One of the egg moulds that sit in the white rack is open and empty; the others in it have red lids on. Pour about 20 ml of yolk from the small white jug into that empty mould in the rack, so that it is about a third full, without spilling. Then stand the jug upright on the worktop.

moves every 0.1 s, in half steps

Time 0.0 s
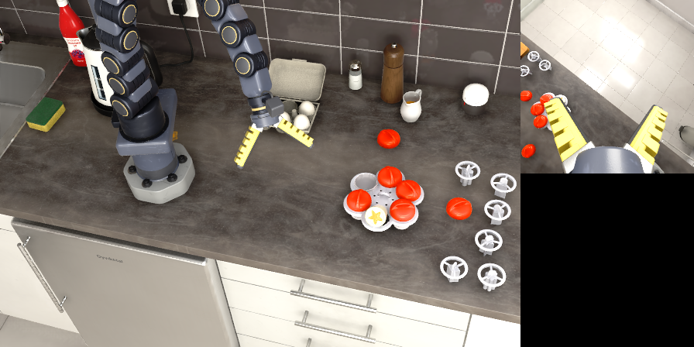C549 R484735458517580442404502473088e448669519

R500500500500500500486
hold
R500500500
R501502501501502499500
R503502506503504497500
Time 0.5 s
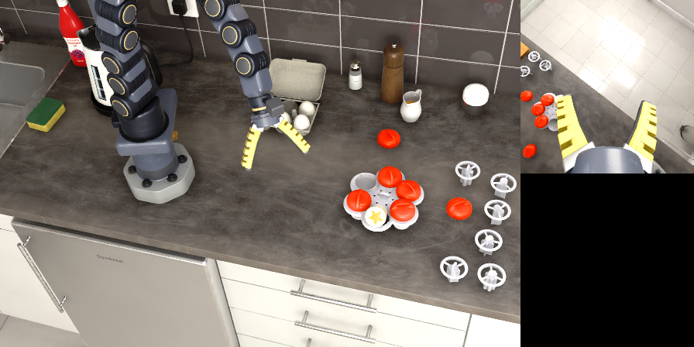C549 R484736459517580443403502474075e448669519

R507504510503508494500
R510506513504512493500
R514510517509516489500
R518514524510520485500
R523516530512524483500
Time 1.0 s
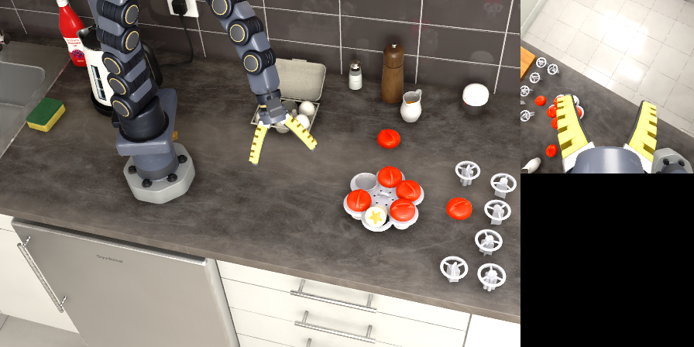C549 R488738464517582446401513489075e451670522

R529518536515530481500
R533522540516536479500
R536524546517538478500
R540526550519540476500
R543526553520544475500
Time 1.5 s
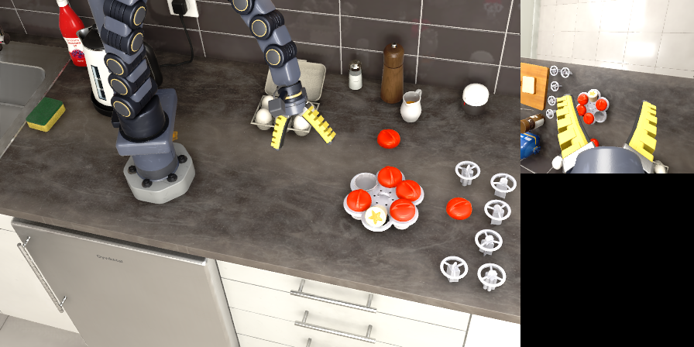C549 R497745476517587454409532528075e457675528

R541526555520546475500
R541526555520546478500
R543526556522546479500
R544526555522546479500
R543526553520546481500
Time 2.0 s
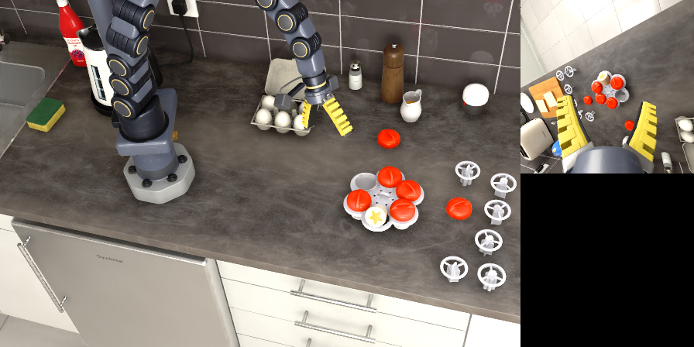C549 R509752492517592464438538569075e465681535

R543526556520548481500
R543528556519548482500
R544528555520548483500
R544526555522548485500
R543526556520550486500
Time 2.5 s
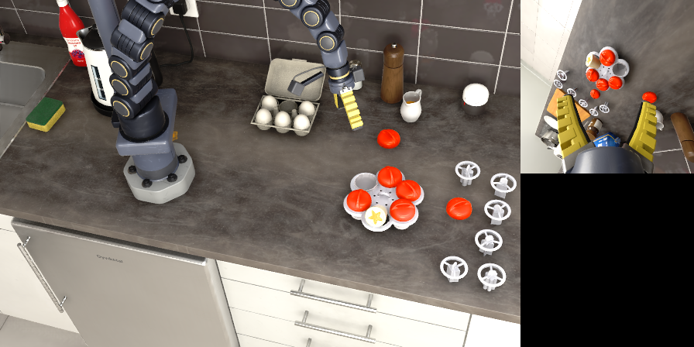C549 R521760508517595474482529594075e471689538

R543528556520550486500
R543528553521550488500
R543526553521550488500
R544528558520550489500e536518488
R544528558520550492500e538520488
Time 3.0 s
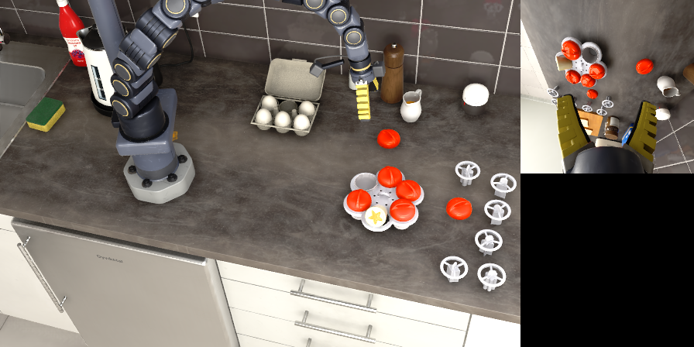C549 R532767523516597485530510595075e479695537

R543528556520552492500
R543526556520552492500
R543528556520550495500
R544528558521550496500
R544526558521552496500
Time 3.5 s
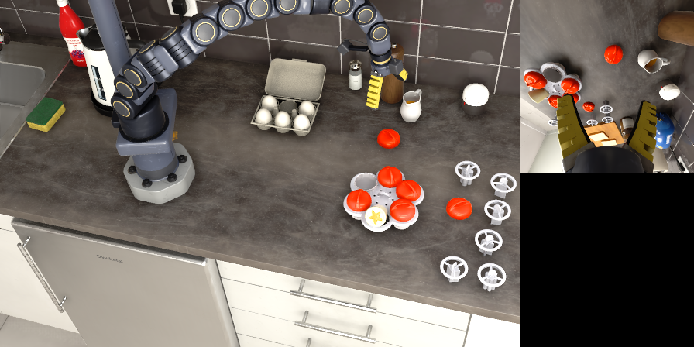C549 R544775539516599496571492570075e491705533

R541526555520552498500
R541526555520550498500
R538528552521550499500
R536526549521552502500
R532526545520552503500
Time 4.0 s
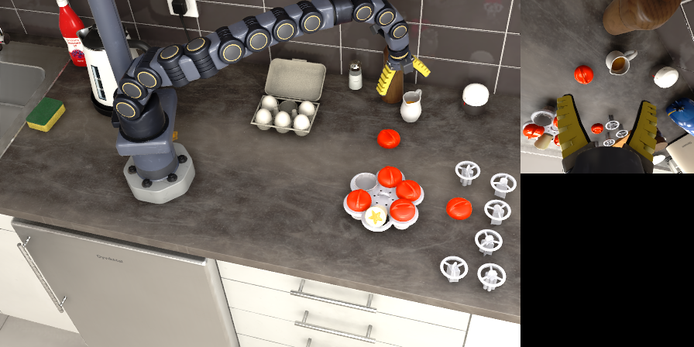C549 R555782553515599506595484526075e501718535

R527528537520550503500
R523526530520550503500
R519524526520548506500
R514524520518546507500
R510522513517542506500
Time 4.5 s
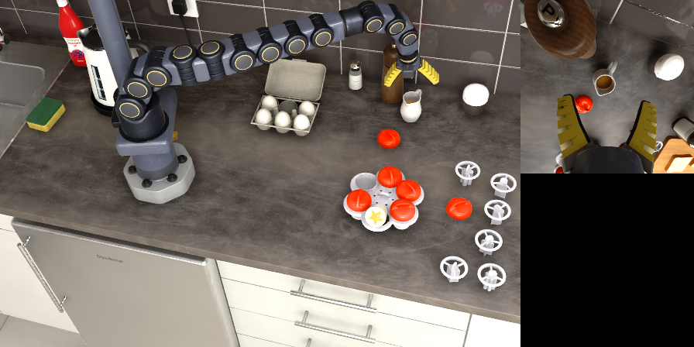C549 R560789560515597517597489478075e507729538

R505518509514536506500
R504516504511532506500
R501514504510526504500
R501512499508520503500
R501506501506514503500
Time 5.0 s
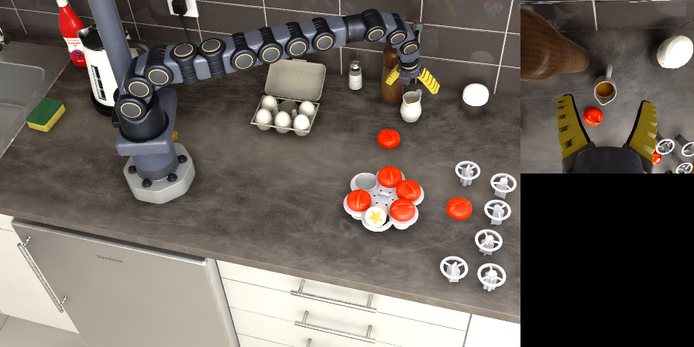C549 R561793560515596522589496454075e507731538

R499504501504508502500
R500502500501504501500
R500502497501502501500
hold
hold
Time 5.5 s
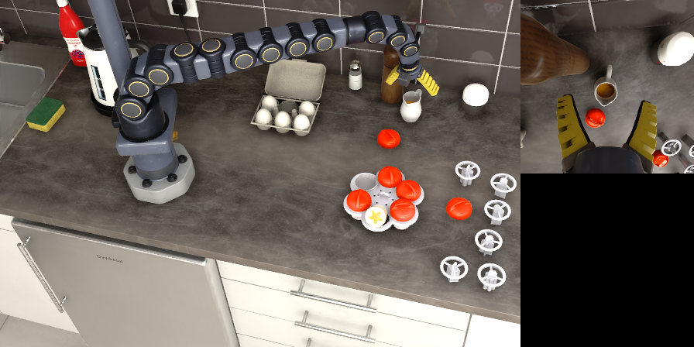C549 R561794560515596523587498451075e508732538

hold
R501502501
R501508501500502500500
R501522501497504500500
R503534503497506500492
R503544503
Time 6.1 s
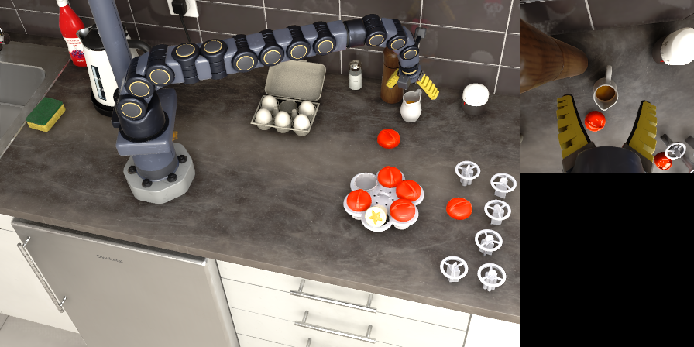C549 R561798561516596522586498449075e508735539

R501548501499502499500
R501544501
R501538501e500538500
R500526500e500530497
R500514500
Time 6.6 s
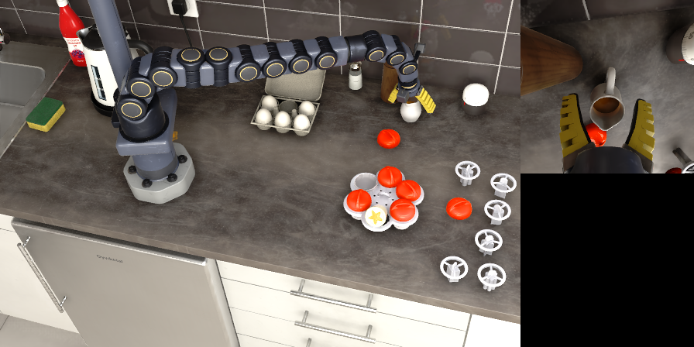C549 R561809561516597521585497448068e508745539

R501504499499500499500
hold
hold
R500498500500500500460
R500500500500500500460
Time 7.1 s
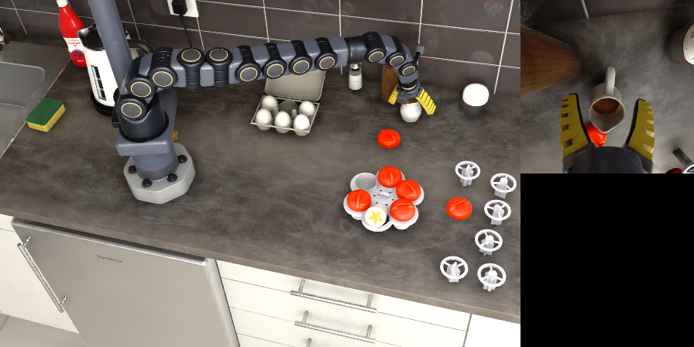C549 R561810561516597520585496448068e508745539

R500500500500500500460
R500500500500500500460
R500500500500500500490
R500500500500500500490
R500500500500500500490
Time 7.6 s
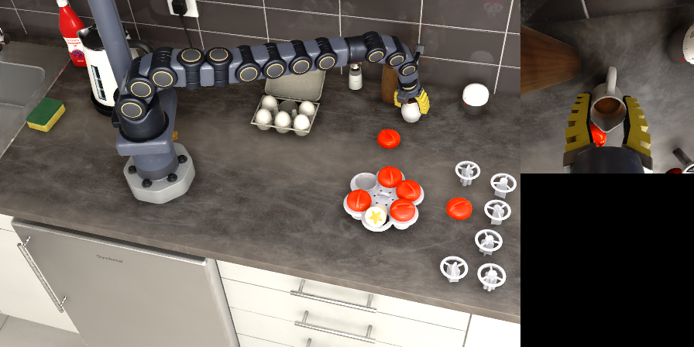C549 R561810561516597520585497448042e508745539

hold
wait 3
R500496500
R500486500
R500466500500502500500
R499450499500506500500
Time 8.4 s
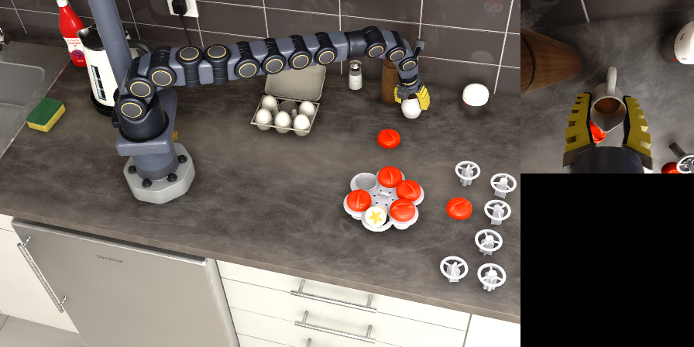C549 R561805561517597520585496447042e508742539

R492440494500512500500
R483434485500518500500
R467436471501522501500e473408484
R457438458500526500500e462406478
R446450446500526500500e452412479
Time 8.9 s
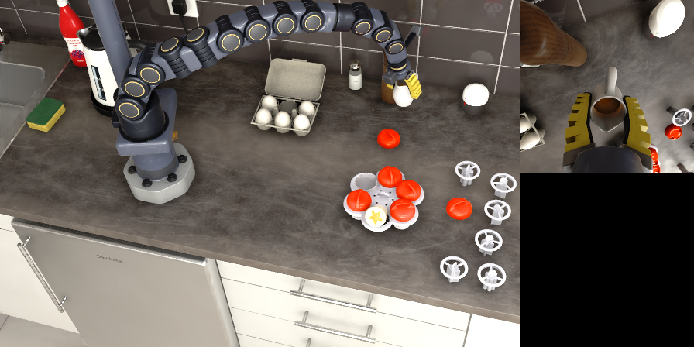C549 R553788554521596517573496431042e502718537

R439460439501528499500e447424485
R438478435501528499500e448440489
R438492438503528497500
R438498441503528497500
R436498439503528494500
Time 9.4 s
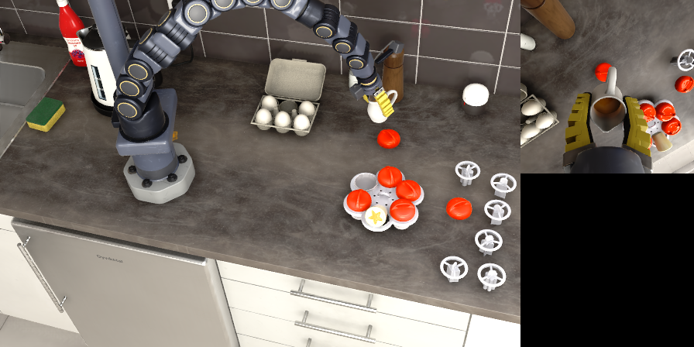C549 R536784536527595513552497414042e489702534

R436500439503526494500
R436500442503526494500
R438500443502528493500
R439500445500528494500
R449500452502524496500
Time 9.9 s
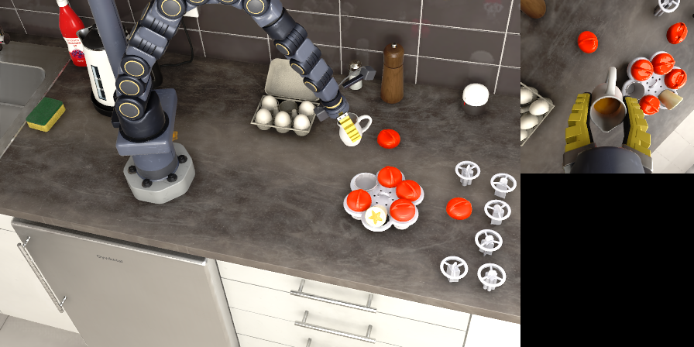C549 R519784520535593506527496404042e478694522

R461500462502518496500
R475500477500512497500
R489500488500506500500
R499498496500502500500
hold
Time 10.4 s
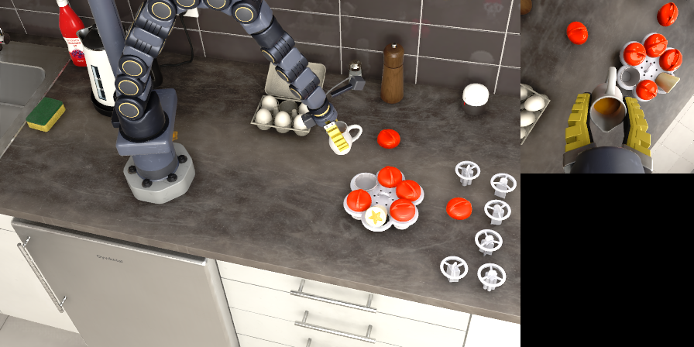C549 R514784515537593504519496402042e474693515

hold
R501498499502502496500
R504498499502506490500
R510500496502512484500
R514500489502518482500
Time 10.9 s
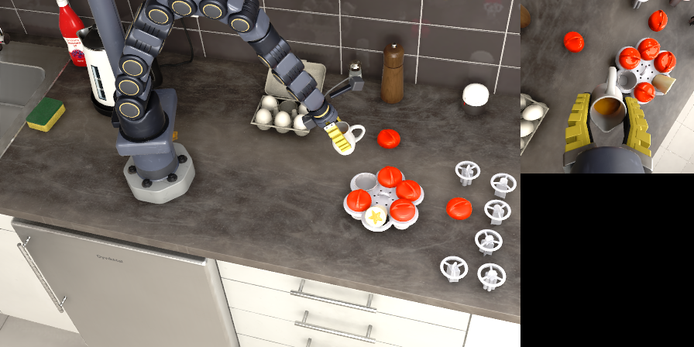C549 R516784514545589502512496401042e473694511

R519500485502522479500
R524500482500526477500
R532502478498528474500
R534504475496528473500e492550463
R533506474496526473500
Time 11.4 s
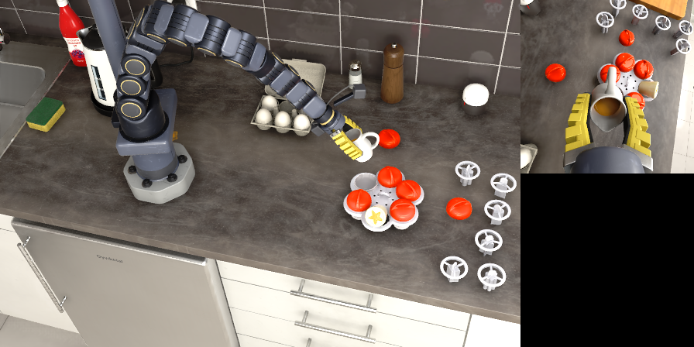C549 R523785508563576487486495401042e470704499

R533506474496526473500
R533508474494526473500
R533508474492522472500e510552502
R529508478491514470500e518542507
R524508482489508471500e520540509
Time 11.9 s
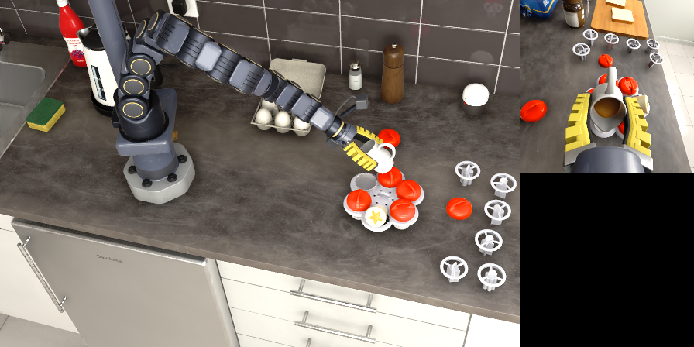C549 R532787501577556469466495406042e471719496

R519508488489504471500e513544502
R513506493489500471500e507548499
R506504494489500469500e507550499
R501504499488500467500
R499506501488500470500
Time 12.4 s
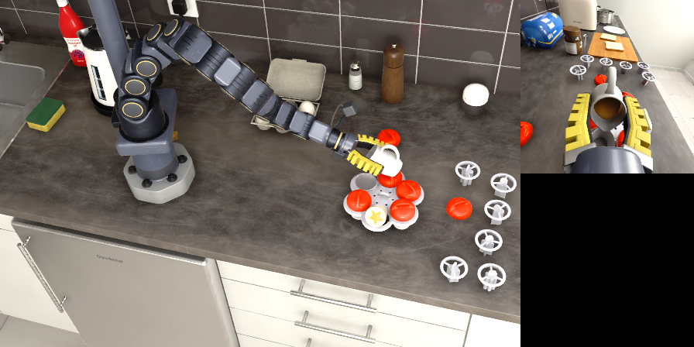C549 R534789499589528464464494407042e474732497

R496504501489500471500
R496504501489500471500
R497504503491500473500e504550510
R496504504492500477500e498548507
R497502503492500477500e501540510
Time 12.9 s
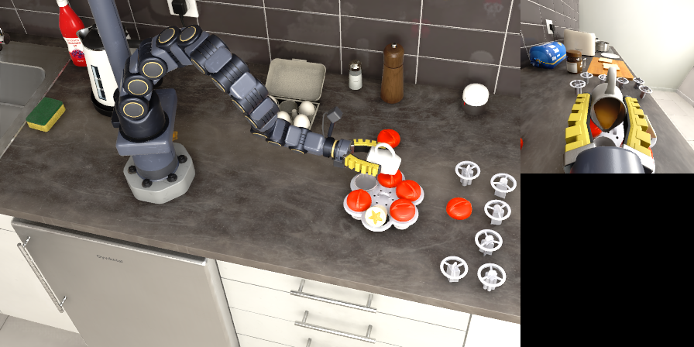C549 R533790500593502463463495407042e475745499

R497504500493502479500
R497504500493502481500
R497504500492500483500
R496504501493500484500
R499500501496500487500
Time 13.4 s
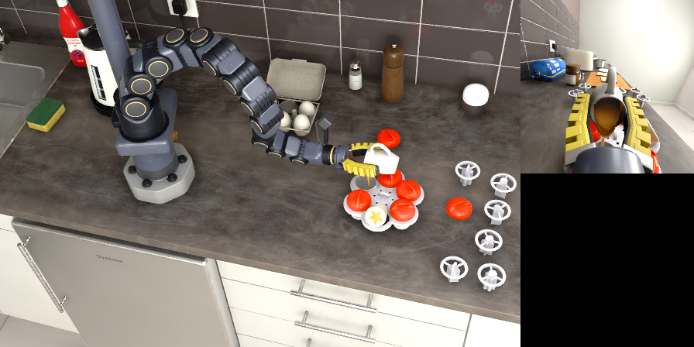C549 R532791500592484463462496408042e477754504

R499500501499500493500
hold
hold
hold
hold
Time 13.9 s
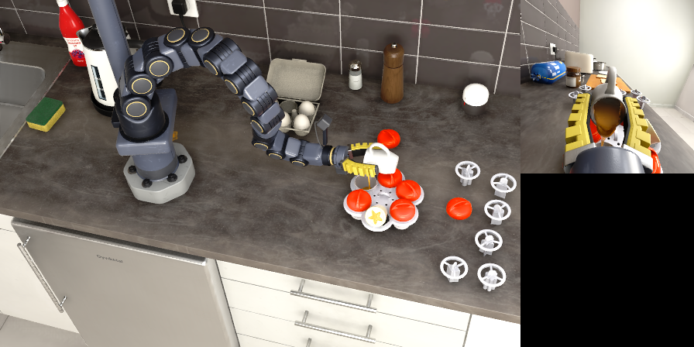C549 R532791500591482463462496408042e477755505

hold
hold
hold
hold
hold
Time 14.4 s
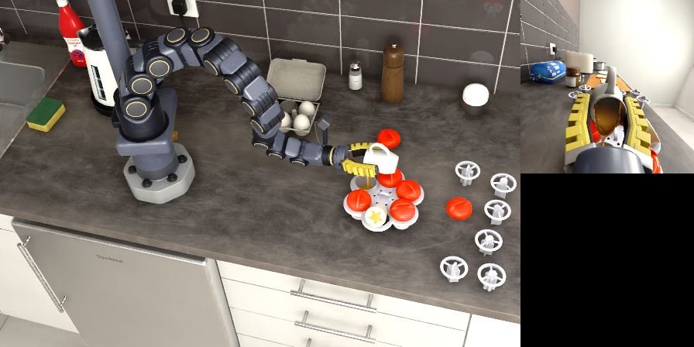C549 R532791500591482463462496408042e477755505

hold
hold
hold
hold
hold
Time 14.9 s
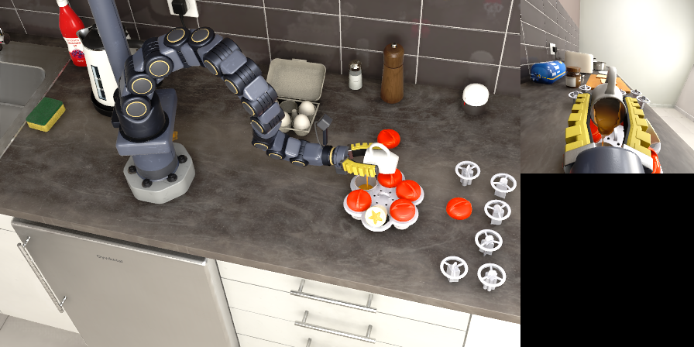C549 R532791500591482463462496408042e477755505

R503500500501500507500
R504500499504500516500
R504496499508500523500
R504492499511500526500
R504492499511498529500
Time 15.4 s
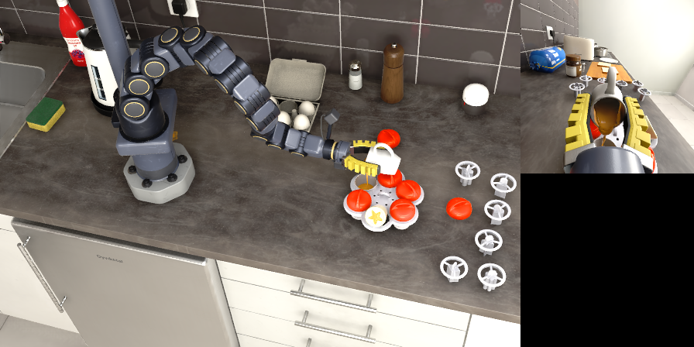C549 R533790500593502462462495407042e476748500

R506494497511498531500e491446479
R506494500511496531500e491444481
R504494502512492530500e489448480
R503496503511490531500
R503496503509488530500
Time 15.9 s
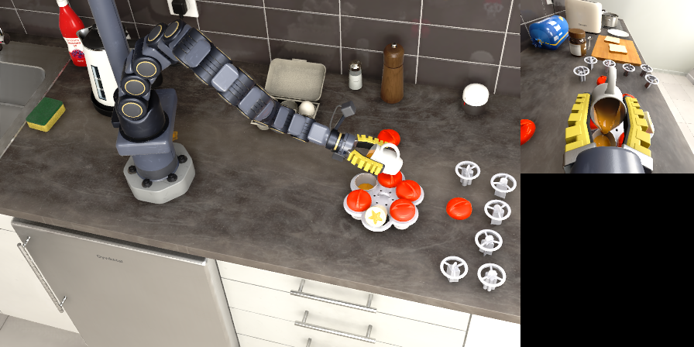C549 R534789500590532470470494405042e473733495

R503496503509488530500
R501494501508488531500
R501496501506488533500
R501496501506488530500
R500496503506490530500
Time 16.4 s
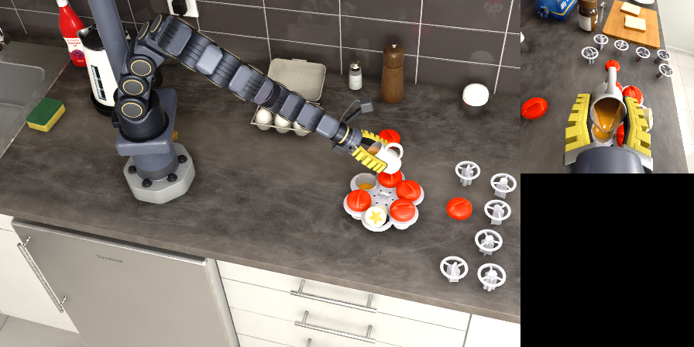C549 R535788501579559482482495402042e471720493

R499498501505490531500
R500496500504494527500
R500496500504498518500
R499498501501500510500
R499498499500500503500
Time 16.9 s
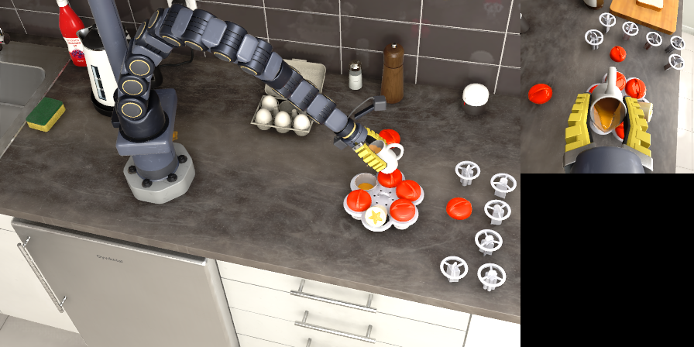C549 R535787501567573487487495401042e476709498

hold
hold
hold
R501500501500496503500
R500500503501492507500
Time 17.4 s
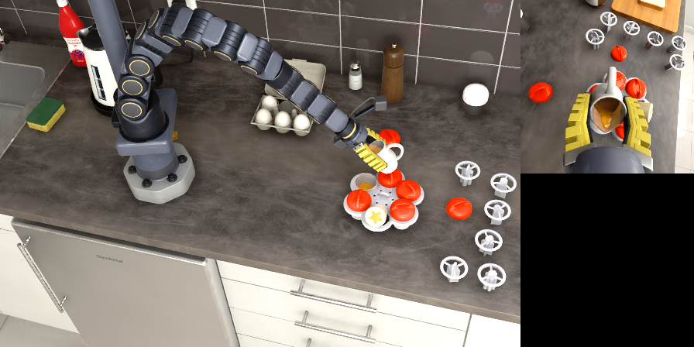C549 R535787501566574489489495401042e476708498

R496500507503490514500
R491500517501486521500
R487498529501484527500
R482498542501486530500
R479500548499486528500
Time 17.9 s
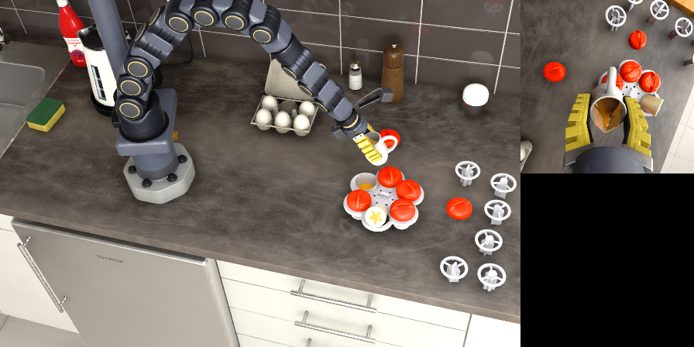C549 R531787510549587498503495400042e482701510

R479500548499486528500
R481500549498486527500
R479500556498486527500
R476508559500486523500
R476520556498484513500
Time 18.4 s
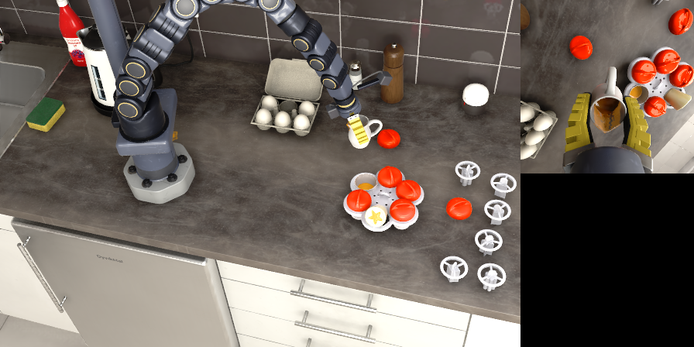C549 R525789525527596502518497402042e484699530

R482534548500484506500
R487546535500488503500
R491556522
R494560511500502500500
R499556501
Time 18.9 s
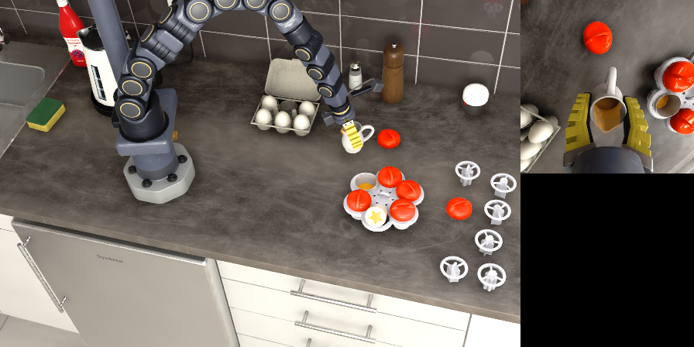C549 R523802532526597503524497403042e488708534

R500546500500504500500
R500534500500504500500
R500516500
R500508500500502500500
R500508500
